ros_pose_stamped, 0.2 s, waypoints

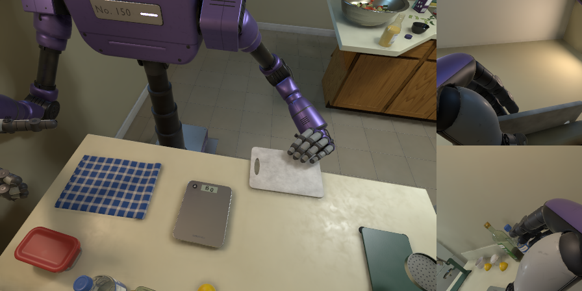R 684 -68 1199, -21 96 -19, 98 22 3, 168, tips 26 -19 216, 37 182 218, 7 183 219, -22 184 213, -49 181 180. L 346 698 921, 79 -61 -2, -3 0 -100, 40, tips 26 -49 218, 37 -115 220, 7 -115 219, -22 -118 212, -48 -121 191. Camera 966 481 1710, -61 -10 -78, -18 98 2
right_pose: {position: {x: 0.6838, y: -0.0678, z: 1.1995}, orientation: {x: -0.474, y: -0.607, z: -0.407, w: 0.491}}
right_gripper: {position: 0.1680}
right_thumb: {thumb_x: 0.0264, thumb_y: -0.0186, thumb_z: 0.2162}
right_index: {index_x: 0.0368, index_y: 0.1824, index_z: 0.2183}
right_middle: {middle_x: 0.0070, middle_y: 0.1831, middle_z: 0.2193}
right_ring: {ring_x: -0.0218, ring_y: 0.1839, ring_z: 0.2128}
right_little: {little_x: -0.0490, little_y: 0.1808, little_z: 0.1800}
left_pose: {position: {x: 0.3457, y: 0.6976, z: 0.9209}, orientation: {x: -0.321, y: 0.638, z: -0.632, w: 0.300}}
left_gripper: {position: 0.0400}
left_thumb: {thumb_x: 0.0262, thumb_y: -0.0488, thumb_z: 0.2180}
left_index: {index_x: 0.0367, index_y: -0.1149, index_z: 0.2196}
left_middle: {middle_x: 0.0073, middle_y: -0.1150, middle_z: 0.2192}
left_ring: {ring_x: -0.0219, ring_y: -0.1183, ring_z: 0.2123}
left_little: {little_x: -0.0482, little_y: -0.1208, little_z: 0.1913}

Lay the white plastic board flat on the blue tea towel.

right_pose: {position: {x: 0.6836, y: -0.0679, z: 1.1996}, orientation: {x: -0.474, y: -0.607, z: -0.407, w: 0.491}}
right_thumb: {thumb_x: 0.0261, thumb_y: -0.0185, thumb_z: 0.2162}
right_index: {index_x: 0.0369, index_y: 0.1823, index_z: 0.2183}
right_middle: {middle_x: 0.0069, middle_y: 0.1831, middle_z: 0.2193}
right_ring: {ring_x: -0.0220, ring_y: 0.1838, ring_z: 0.2128}
right_little: {little_x: -0.0491, little_y: 0.1807, little_z: 0.1800}
left_pose: {position: {x: 0.3581, y: 0.6902, z: 0.9211}, orientation: {x: -0.325, y: 0.638, z: -0.629, w: 0.303}}
left_gripper: {position: 0.0309}
left_thumb: {thumb_x: 0.0262, thumb_y: -0.0538, thumb_z: 0.2180}
left_index: {index_x: 0.0367, index_y: -0.1089, index_z: 0.2195}
left_middle: {middle_x: 0.0073, middle_y: -0.1100, middle_z: 0.2192}
left_ring: {ring_x: -0.0219, ring_y: -0.1143, ring_z: 0.2123}
left_little: {little_x: -0.0482, little_y: -0.1158, little_z: 0.1913}
